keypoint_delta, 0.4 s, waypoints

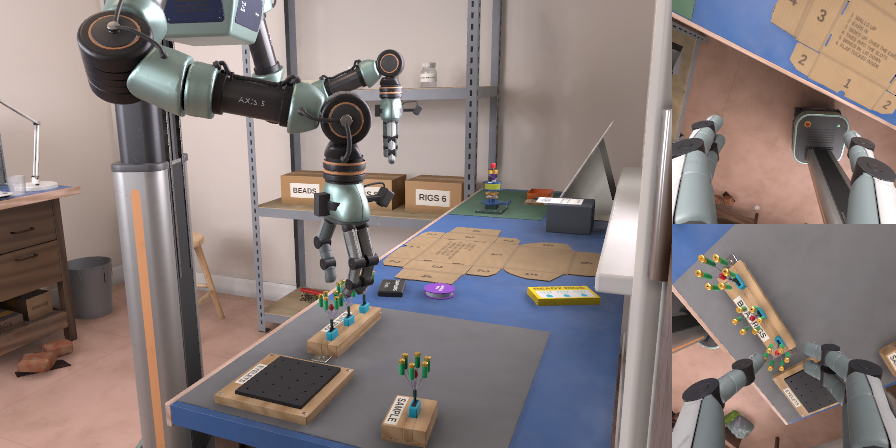R 1 275 849, -4 100 5, 56 6 -83, 42, tips 0 -30 146, 12 29 147, -12 29 147. L 141 180 1608, 0 100 0, -6 0 -100, 126, tips 0 75 145, 12 -74 147, -12 -74 147. Base. Camera 389, -1 22 98, 100 3 0

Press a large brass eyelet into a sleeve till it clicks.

R507501486481498486500502517t500501500i500500500m500500500 L500500500 B500500500
